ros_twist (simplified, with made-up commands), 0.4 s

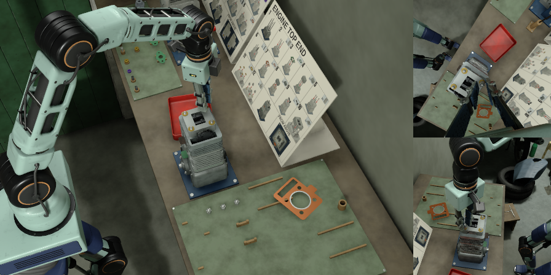R 499 172 257, 1 0 -100, 63 78 1, 21. Base. Camera 258 -830 1469, 14 58 -80, 95 -31 -7

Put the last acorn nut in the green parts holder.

twist: {linear: {x: 0.001, y: 0.001, z: 0.001}, angular: {x: 0.02, y: 0.00, z: -2.26}}
gripper: {position: 0.021}
cmd_vel: {linear: {x: 0.000, y: 0.000}, angular: {z: 0.000}}
